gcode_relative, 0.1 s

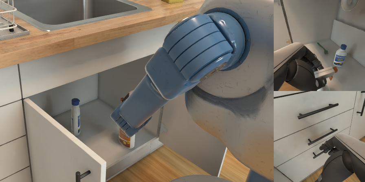R 400 -550 352, 46 49 -75, 67 -74 -8, 136, tips 21 -16 175, 30 149 177, 6 149 178, -18 150 173, -40 147 146. L 652 -168 257, 58 -9 -81, -15 -99 0, 18, tips 21 -46 176, 29 -85 178, 5 -85 178, -18 -84 172, -39 -81 155. Camera -255 795 1105, 58 -65 -50, -71 -70 8

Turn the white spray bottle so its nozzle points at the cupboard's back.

T1 G91 G1 X-0.3 Y0.0 Z0.2
T2 G91 G1 X0.3 Y-0.2 Z-1.5 A0.0 B0.0 C0.0 S3.3
